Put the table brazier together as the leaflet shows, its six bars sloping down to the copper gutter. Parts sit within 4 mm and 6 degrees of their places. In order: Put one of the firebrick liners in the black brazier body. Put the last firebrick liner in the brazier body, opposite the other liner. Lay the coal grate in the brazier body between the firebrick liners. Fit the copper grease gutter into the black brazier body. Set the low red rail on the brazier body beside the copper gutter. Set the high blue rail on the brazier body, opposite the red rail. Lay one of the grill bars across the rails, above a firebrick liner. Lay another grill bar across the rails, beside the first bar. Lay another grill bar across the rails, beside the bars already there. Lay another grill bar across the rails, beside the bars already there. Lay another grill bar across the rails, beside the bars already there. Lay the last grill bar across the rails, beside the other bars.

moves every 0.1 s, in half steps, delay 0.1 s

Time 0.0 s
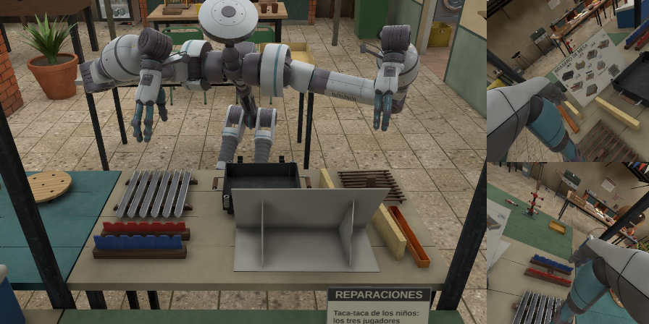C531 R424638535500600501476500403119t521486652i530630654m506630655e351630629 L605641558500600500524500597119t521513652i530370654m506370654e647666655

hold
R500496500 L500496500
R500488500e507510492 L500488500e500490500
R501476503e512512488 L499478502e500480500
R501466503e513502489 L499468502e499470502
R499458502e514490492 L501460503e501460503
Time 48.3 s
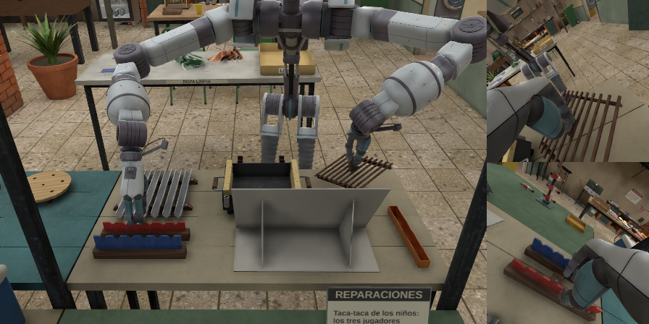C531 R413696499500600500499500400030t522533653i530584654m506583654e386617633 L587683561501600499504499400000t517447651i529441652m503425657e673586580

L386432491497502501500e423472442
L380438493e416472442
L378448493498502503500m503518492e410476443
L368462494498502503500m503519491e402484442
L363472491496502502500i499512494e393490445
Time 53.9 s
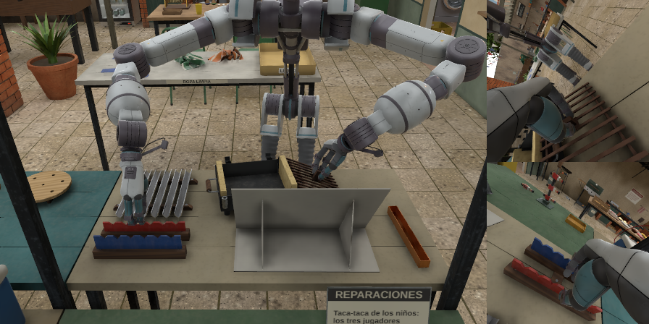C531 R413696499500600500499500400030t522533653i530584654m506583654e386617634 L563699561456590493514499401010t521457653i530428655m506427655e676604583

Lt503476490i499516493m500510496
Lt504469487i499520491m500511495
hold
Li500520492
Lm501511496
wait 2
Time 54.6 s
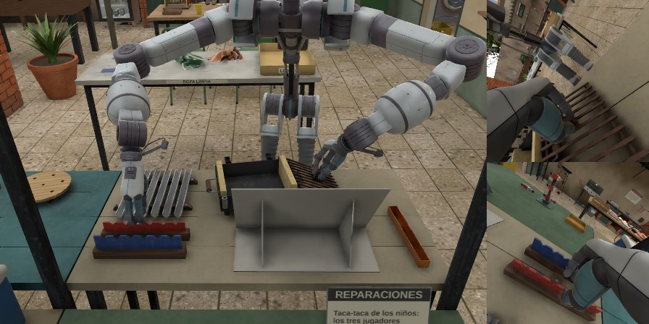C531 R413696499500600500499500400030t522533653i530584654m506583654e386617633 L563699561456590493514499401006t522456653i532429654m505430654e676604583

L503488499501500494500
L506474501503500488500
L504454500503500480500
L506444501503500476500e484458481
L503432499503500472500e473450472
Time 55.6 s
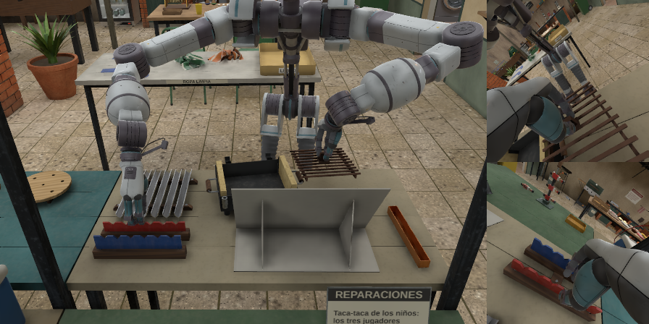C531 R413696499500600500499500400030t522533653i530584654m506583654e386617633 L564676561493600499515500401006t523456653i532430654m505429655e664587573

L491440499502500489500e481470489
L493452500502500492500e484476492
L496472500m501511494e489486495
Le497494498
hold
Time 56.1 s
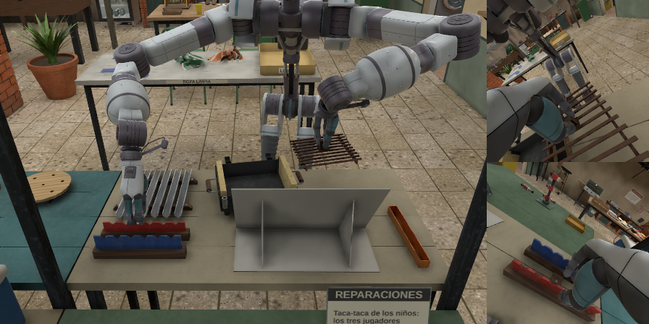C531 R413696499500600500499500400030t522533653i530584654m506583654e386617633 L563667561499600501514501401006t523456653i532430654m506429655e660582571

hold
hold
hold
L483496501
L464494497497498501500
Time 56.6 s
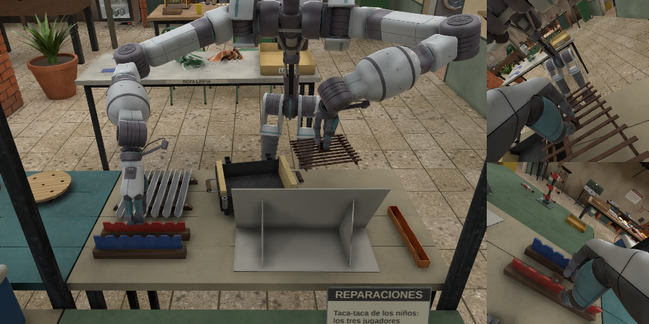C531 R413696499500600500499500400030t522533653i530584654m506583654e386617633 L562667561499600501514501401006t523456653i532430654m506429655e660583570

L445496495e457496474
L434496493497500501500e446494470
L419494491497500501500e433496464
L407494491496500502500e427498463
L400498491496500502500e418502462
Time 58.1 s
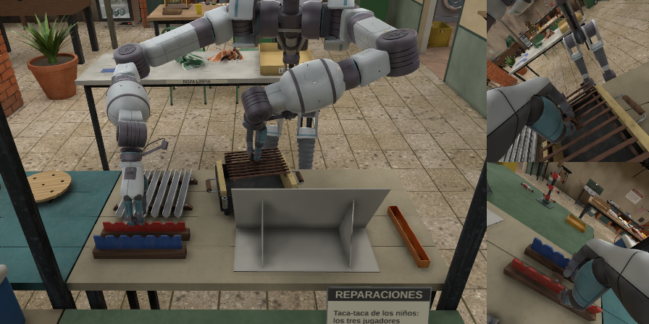C531 R413696499500600500499500400030t522533653i530584654m506583654e386617633 L503676553497600494517495402006t523456653i532430654m506429655e608588550

Le497500501
L502494501
hold
hold
hold
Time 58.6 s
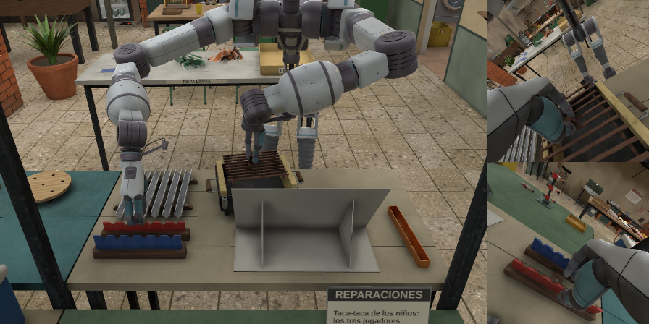C531 R413696499500600500499500400030t522533653i530584654m506583654e386617633 L502676553496600494517494402006t523456653i532430654m506429655e607589551

L503506499501500503500
L507518497501500505500e509514501
L505524499e507514500
L503518499e500510500
L499512502e497508501
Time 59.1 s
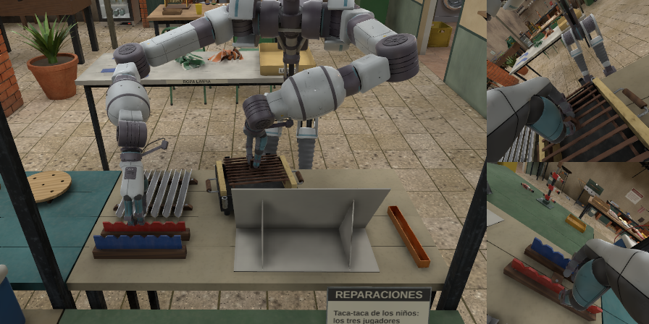C531 R413696499500600500499500400030t522533653i530584654m506583654e386617633 L503682553494600494517496402006t523456653i532430654m506429655e609592551

L499508502t502470487i497520491m501512494e497504501
L500506504e498502499
L500504507e498502499
L499498509
L499498509
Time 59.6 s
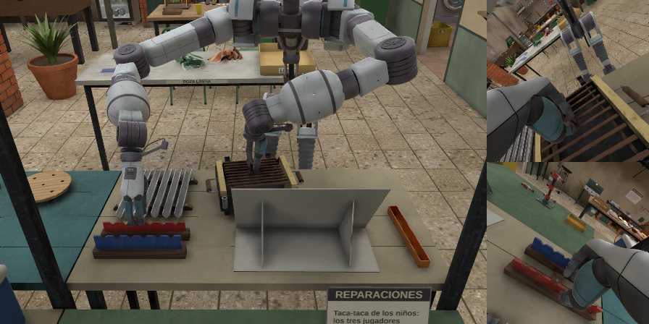C531 R413696499500600500499500400030t522533653i530584654m506583654e386617634 L503684553494600494517495402006t522456653i531430654m506429655e608593551

L500502507
L500504504
L499506502
L500508500
L501514498502500501500
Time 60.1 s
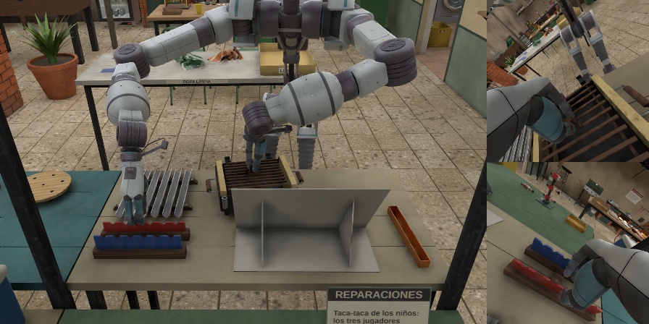C531 R413696499500600500499500400030t522533653i530584654m506583654e386617633 L503687554494600494517495402006t522456653i531430654m506429655e608595551

L502520497504500500500e496518500
L500528496506500501500e493524500
L500530496508500502500e493528500
L501528494508500502500e495526501
L502524497506500501500e495524501
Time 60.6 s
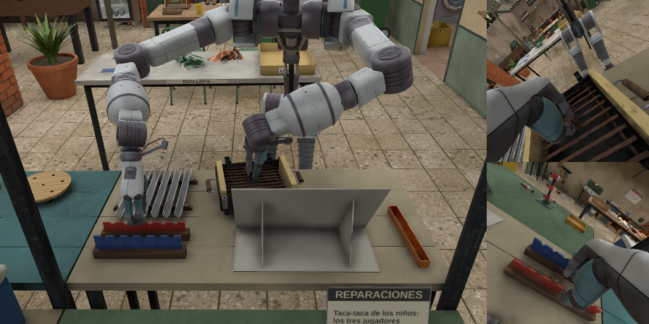C531 R413696499500600500499500400030t522533653i530584654m506583654e386617634 L503695553493600501517502401006t522456653i531430654m506429655e606602551

L501516498e495516501
L500508500e495510501
L500504500500500500500e497504501
L499502502e500502500
Le498502499
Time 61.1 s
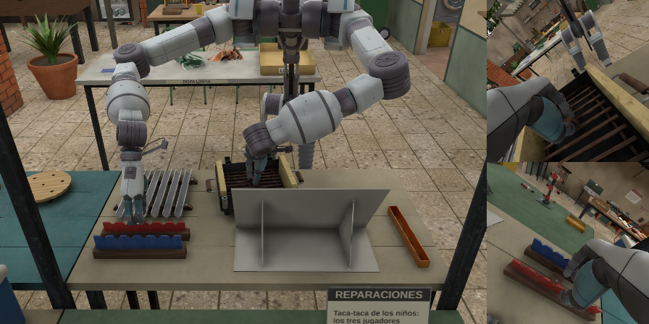C531 R413696499500600500499500400030t522533653i530584654m506583654e386617633 L503699553493600502517504401006t522456653i531430654m506429655e605606551

hold
hold
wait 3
L502494501
hold
hold
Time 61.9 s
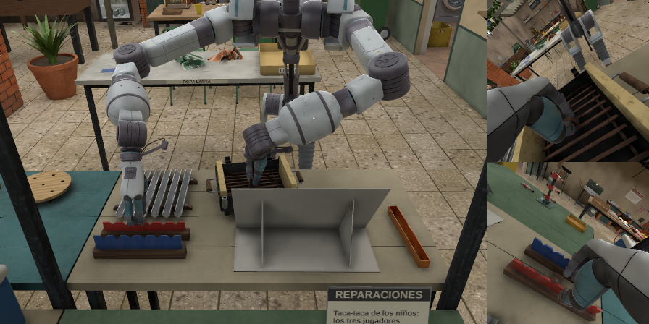C531 R413696499500600500499500400030t522533653i530584654m506583654e386617633 L503699553493600502517503401006t522456653i531430654m506429655e605606551

hold
L500498500t501484495i499510496m500506497
Lt499500500i500501500m500501500
Lt500501500i500499500m500499500
hold
Lt500500499i500499499m500499499
Li500499500m500499500
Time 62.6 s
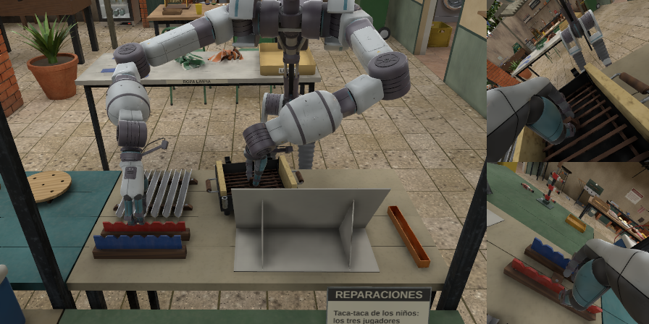C531 R413696499500600500499500400030t522533653i530584654m506583654e386617633 L503699553492600502517503401011t522459653i531428654m506427655e605606551

Lt500504500i500495500m500495500
Lt500508500i500491500m500491500
Lt500510500i499490500m500490499
Lt500506500m500493500
Lm500497500
hold
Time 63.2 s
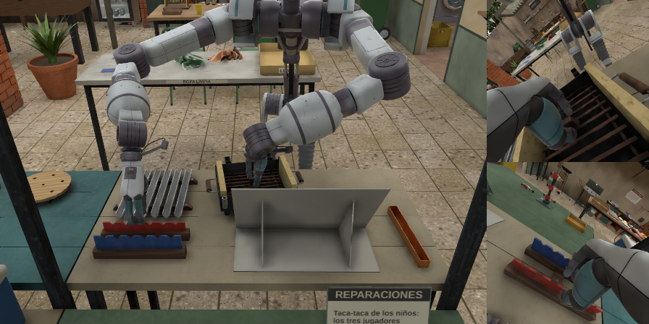C531 R413696499500600500499500400030t522533653i530584654m506583654e386617633 L503699553492600502517503401031t522468653i530416654m506416654e605606551

L500488500
L500466500e504478498
L500446500e507464497
L500438500e509462496
L503444499e511470497
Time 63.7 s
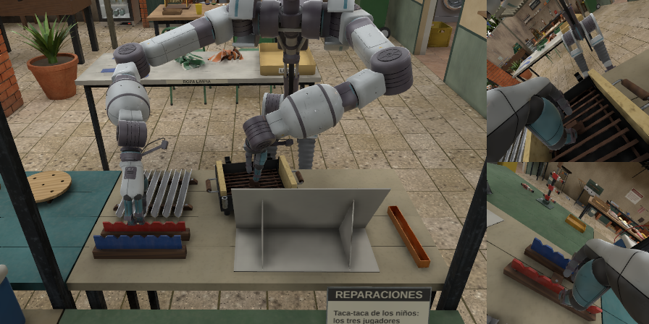C531 R413696499500600500499500400030t522533653i530584654m506583654e386617633 L503689553492600502517503401031t522468653i530416654m506416654e607600551

L508458495e512478500
L522468483e520482503
L541478471e533486504
L564484457503494499500e550490507
L585486441501486498500e573488514
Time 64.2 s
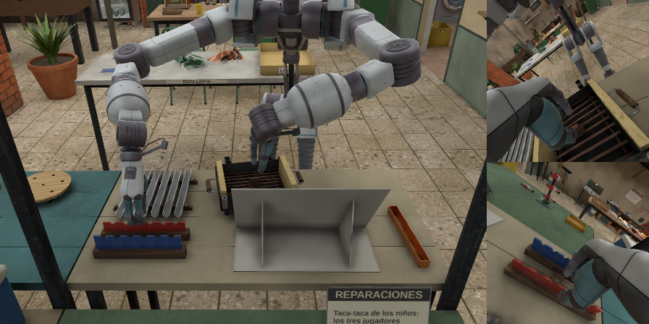C531 R413697499500600500499500400030t522533653i530584654m506583654e386618633 L511682547492600502518504402031t522468653i530416654m506416654e615595552

L602486433498474499500e592488521
L612496432499464497500e603492527
L617500431501458498500e606494534
L617500431501454498500e606494541
L619502434499450497500e606494546
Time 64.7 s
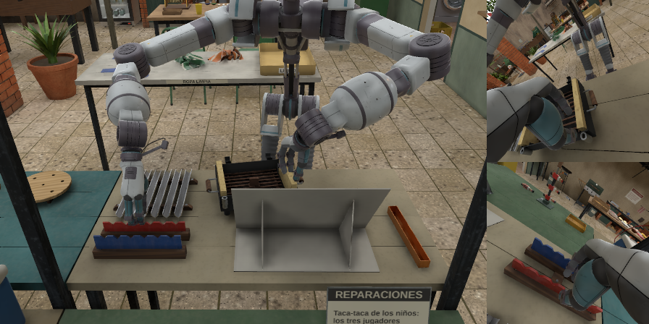C531 R413696499500600500499500400030t522533653i530584654m506583654e386617634 L540680529493600500548504413031t522468653i530416654m506416654e641593560

L622506441499448497500e603496551
L624510447499446497500e599498556
L624510449499444497500e595498560
L626520455502444497500e586504559
L626524455501444498500e580506560
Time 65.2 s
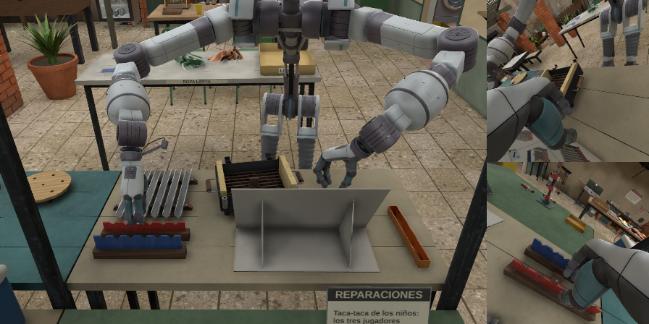C531 R413696499500600500499500400030t522533653i530584654m506583654e386617633 L573683516497600499584502447031t522468653i530416654m506416654e666593574

L621528454501446498500e569506556
L621534454501448498500e559510552
L620540453501452498500e547514545
L618542452499454497500e539514540
L607546455499460497500e526516527
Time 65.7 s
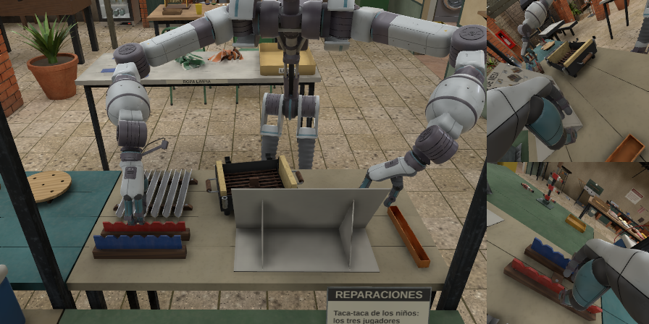C531 R413696499500600500499500400030t522533653i530584654m506583654e386617634 L605692504498600499600502490031t522468653i530416654m506416654e680596587

L592548460501468498500e514520516
L568548469500480500500e502522504
L544544478498492499500
L522530487
hold
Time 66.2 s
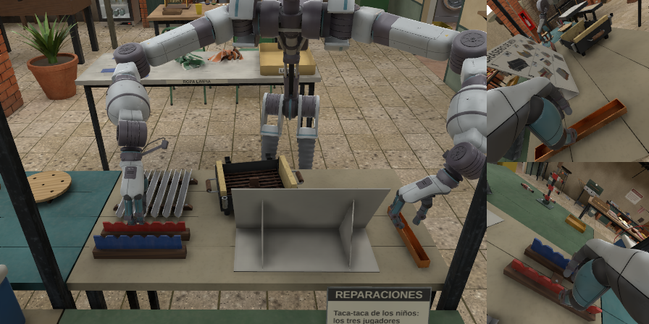C531 R413696499500600500499500400030t522533653i530584654m506583654e386617634 L622703497499600500600501506031t522468653i530416654m506416654e681601588

hold
hold
hold
L501514498501498498500t500504500i500496500m500496500
L504528498
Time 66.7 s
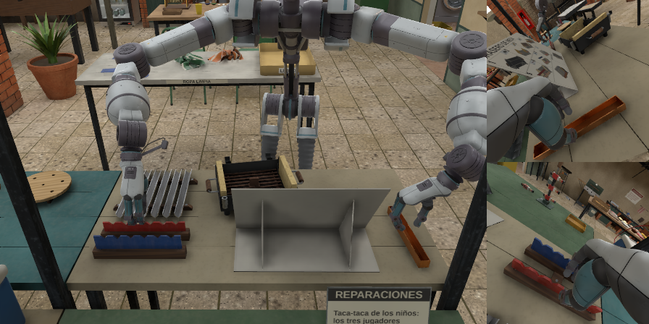C531 R413696499500600500499500400030t522533653i530584654m506583654e386617633 L622704497500600500600500507033t522469653i530415654m506415654e681601588

L503536499501498498500
L503534499
L500528500
L501522503
L500512500
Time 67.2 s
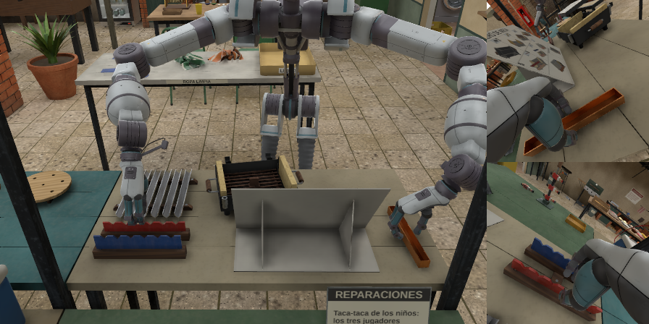C531 R413696499500600500499500400030t522533653i530584654m506583654e386617633 L622712497500600500600500508039t521472653i530412654m506412654e679606587

hold
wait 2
Lt500497500i500503500m500503500
Lt500495500i500504500m500505500
Li500504500m500505500
Lt500497500i500504500m500505500
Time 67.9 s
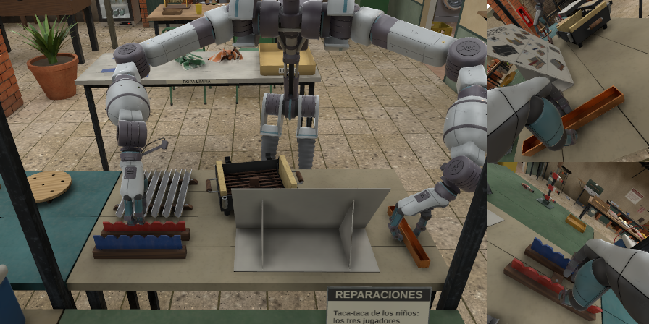C531 R413696499500600500499500400030t522533653i530584654m506583654e386617633 L622713496500600500600500508032t522469653i530415654m506416654e679606587

Lt500497500i500504500m500505500
Li500504500m500501500
Lt500502500i500501500m500499500
Lt500494499i500504499m500503499
Lt501485496i500509497m500507497
Lt502478494i500514496m500509497
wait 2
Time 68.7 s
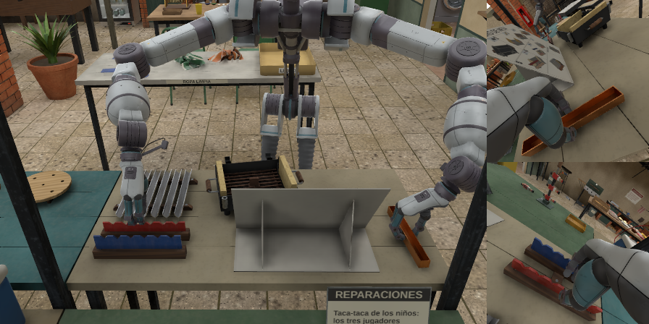C531 R413696499500600500499500400030t522533653i530584654m506583654e386617633 L622713496500600500600500508024t522465653i530421654m505420654e679606587

hold
hold
L499490502e503488499
L499472502e507478504
L494450510e518470513
L484432526e528464527
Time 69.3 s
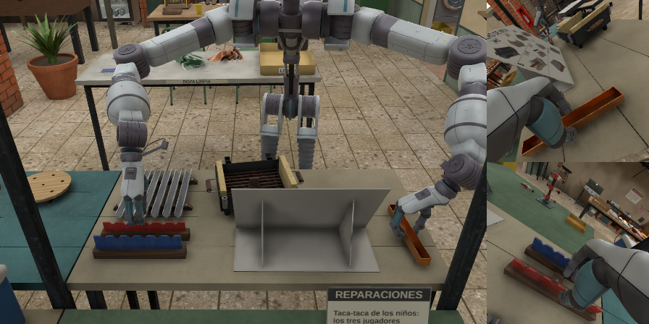C531 R413696498500600500499500400030t522533653i530584654m506583654e386617634 L622708497500600500600500508024t522465653i530420654m505420654e680602588

L473426549e536460536
L458420566e541456544
L444424581
L433432591501504498500
L426434591501512498500
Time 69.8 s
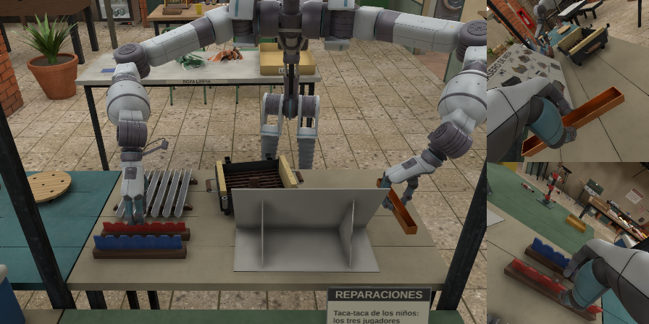C531 R413696499500600500499500400030t522533653i530584654m506583654e386617634 L610690515501600499600499507024t522465653i530420654m505420654e690592599

L421442592501522498500e509476512
L412448587502532497500e494476491
L405452580502540497500e477478469
L395456569502544497500e462480451
L387464562501546494500e446480435
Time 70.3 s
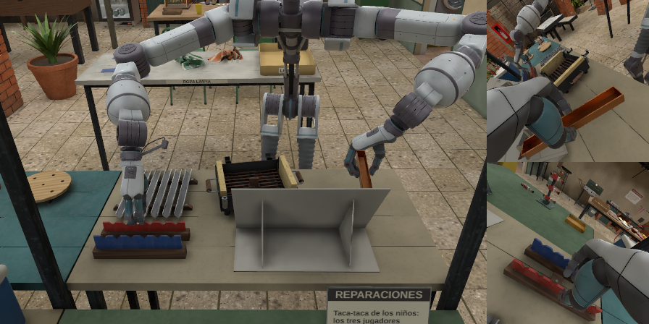C531 R413696499500600500499500400030t522533653i530584654m506583654e386617633 L586677536504600498597495478024t522465653i530420654m505420654e688586597

L379470553500546493500e428480419
L375476548499548495500e411480411
L373488547499550495500e399484408
L373492547498550496500e391486410
L377500552498550496500e383492415
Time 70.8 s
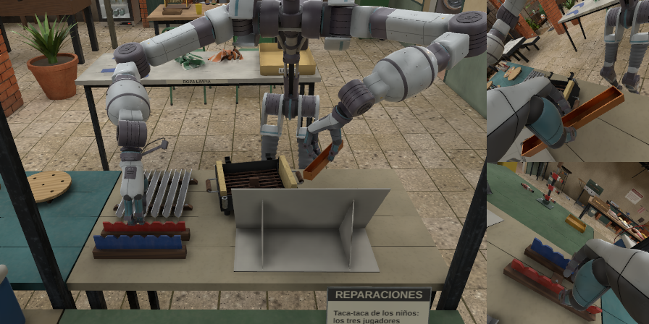C531 R413696499500600500499500400030t522533653i530584654m506583654e386617633 L554672549508599493578489439024t522465653i530420654m505420654e665581574

L381504557498548496500e378496423
L383506562495548497500e375496433
L386514571495546497500e370502440
L392520577497546498500e370506449
L396520579497544498500e369506458
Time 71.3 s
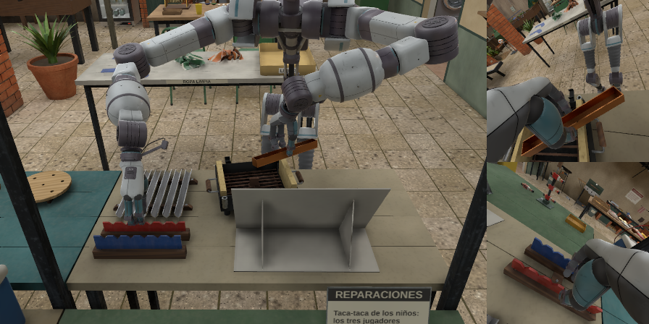C531 R413696499500600500499500400030t522533653i530584654m506583654e386617633 L524675565508599486545484412024t522465653i530420654m505420654e632581556

L400522580496540500500e368510467
L406528581496534500500e373516474
L418528574497528501500e387518483
L432528562497518501500e407518491
L451528545499510502500e432520496
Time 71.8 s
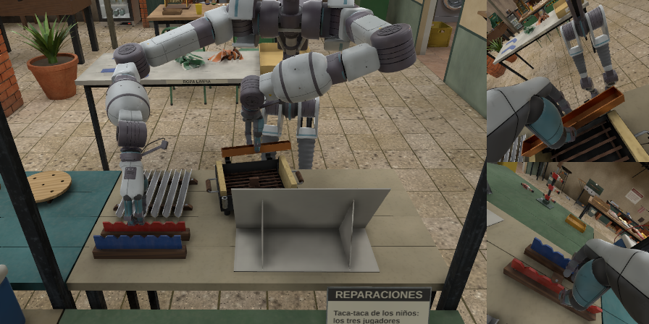C531 R413696499500600500499500400030t522533653i530584654m506583654e386617633 L500683584504598481518480404024t522465653i530420654m505420654e600585550

L471528529e459518498
L486522515
L496510507
hold
hold
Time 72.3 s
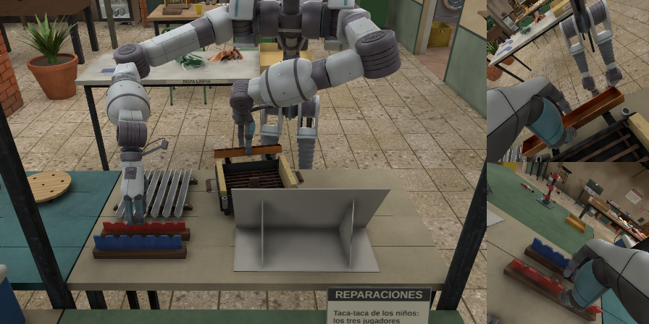C531 R413696499500600500499500400030t522533653i530584654m506583654e386617633 L496688588503598481517480403024t522465653i530420654m505420654e594588550

hold
hold
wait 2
L500504500499502497500
L502512501500502496500
L502514501500502496500
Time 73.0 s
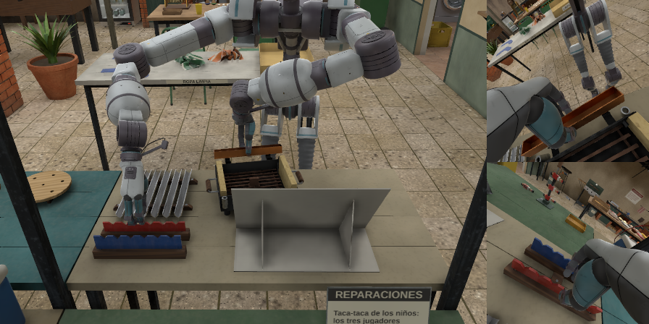C531 R413696499500600500499500400030t522533653i530584654m506583654e386617633 L496689588505598481515480403024t522465653i530420654m505420654e593589550

L500512500
L499506502
L500502507
L499502506
L499504502502500501500
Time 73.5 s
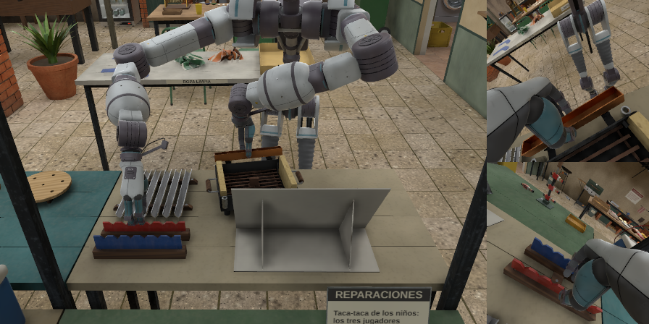C531 R413696499500600500499500400030t522533653i530584654m506583654e386617633 L496691589506598481515480403024t522465653i530420654m505420654e592591550

L499506497508500502500
L501506494512500503500
L502506492517500503500e516528500
L501504494518500501500
L501504494518500501500
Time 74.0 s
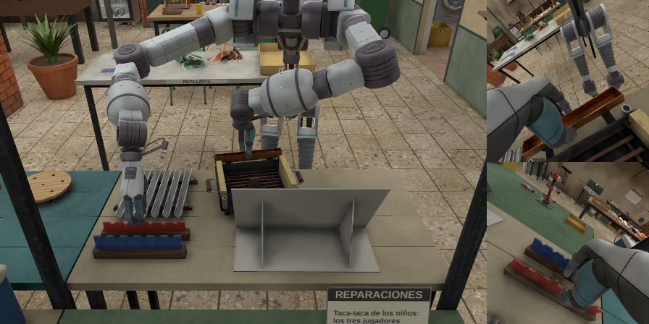C531 R413696499500600500499500400030t522533653i530584654m506583654e386617633 L496694588503600492515492402024t522465653i530420654m505420654e595597550

L501502494517500503500
hold
L501500498
L499498502500500500500
L499498502
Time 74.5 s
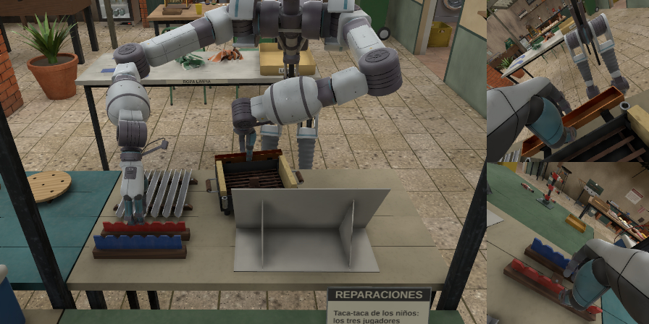C531 R413696499500600500499500400030t522533653i530584654m506583654e386617633 L496694588502600500515500401024t522465653i530420654m505420654e598602550

Rt500501500i500499500m500499500 L500500500t500485496i499510497m501506498
Rt500504500i500496500m500496500 Lt500495499i500503499m500502499
Ri500496500m500496500 Lt500501500i500499500m500499500
Rt499504500i500496500m500495500
Rt499504500i500496500m500496500 Li500499500m500499500
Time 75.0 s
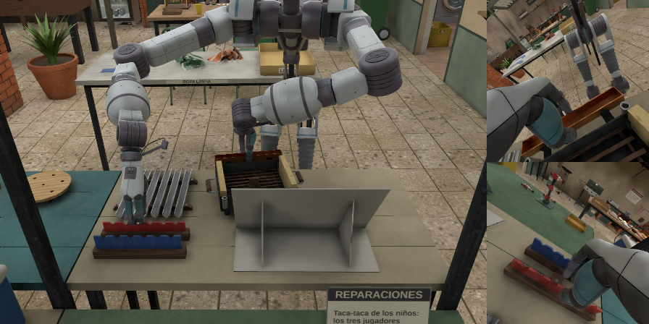C531 R413696499500600500499500400022t522537653i530580654m506579654e386617633 L496694588502600500515500401028t522467653i530419655m505419655e598602550

Rt500507498i500495499m500498499 Lt500501500m500499500
Rt500499500i500499500m500499500 Lt500502500i500497500m500497500
Rt500502500i500498500m500499500 Lt500503500
Rt501512497i500492498m500496499 Lt500502500
Rt500500501i500500501m500500501 Lt500501500i500499500m500498500
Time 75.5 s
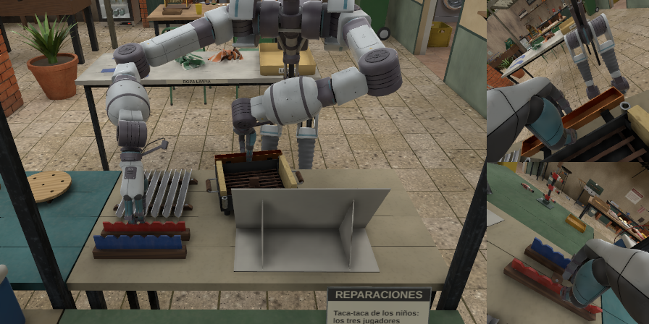C531 R413696499500600500499500400011t522543652i530574654m506575654e386617633 L496694588502600500515500401034t521470653i530416655m505416655e598602550

R500502500t500496501i500503501m500501501 L500496500i500499500
R504512500 L500480500
R506524501 L500462500i500499500e503474499
R506532501 L509448501e513464498
R502532501 L524440503e528460501
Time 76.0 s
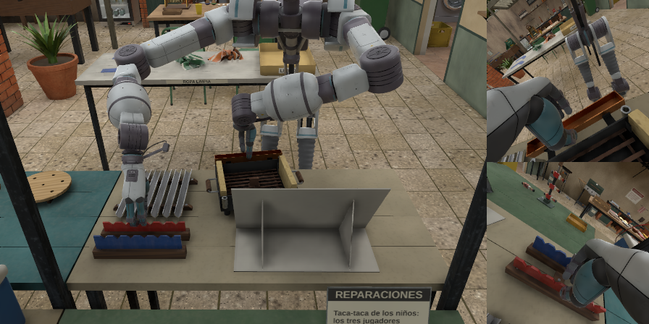C531 R414700499500600500499500400016t521540653i530576655m506576655e386619633 L497687588502600500515499401035t521470653i530415655m505414655e599597550

R502532501 L549434504e553458502
R501518498 L570426500e576452506
R502512501 L589426500501500498500e595452513
L600424500e604454521
L607428502e613456529
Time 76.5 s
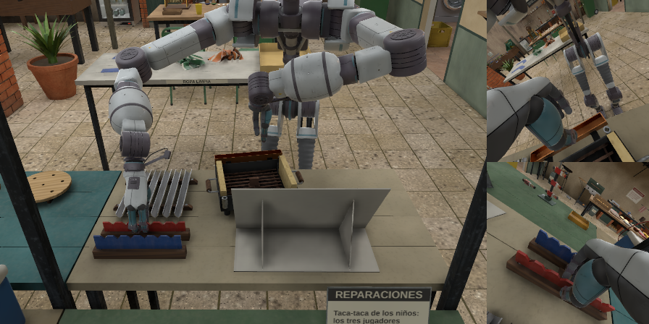C531 R414705499500600500499500400016t521540653i530577655m506576655e387621632 L515668588502600499515499401035t521470653i530414655m505414655e620585553

L610438504e615464535
L606448506e612470540
R500500500 L598458508e599478541
L581470509e580486537
L563484508e563492531
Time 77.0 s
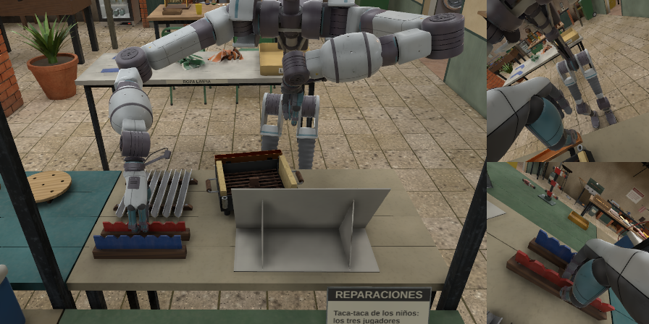C531 R414705499500600500499500400016t521540653i530577655m506576655e387621632 L541656590501600499515499401035t521470653i530414655m505414655e647578563

L541502506
L524512503
L511514502
hold
hold
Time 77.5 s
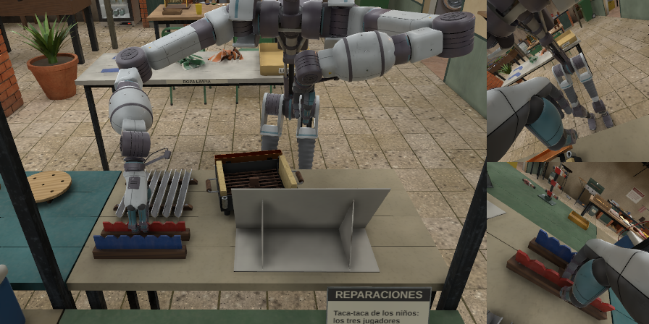C531 R414705499500600500499500400016t521540653i530577655m506576655e387621633 L547657592502600500515500401035t521470653i530414655m505414655e653579566

hold
hold
hold
R502500501
L499502497
hold
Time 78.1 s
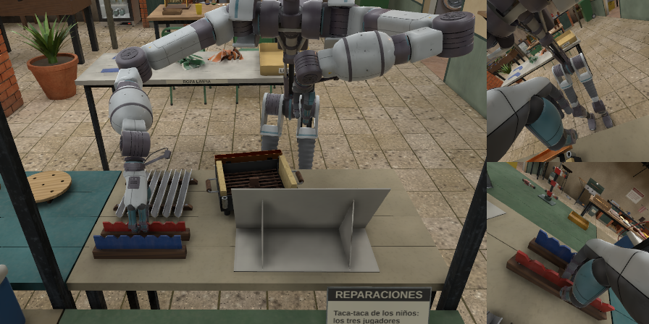C531 R414705499500600500499500400016t521540653i530577655m506576655e387621633 L547657592502600500515500401035t521470653i530414655m505414655e653579566

hold
hold
R502504501 L500494500e508530502
R501506503e505494499 L498484499497500501500e515582509
Re513486498 L499472497e515610518
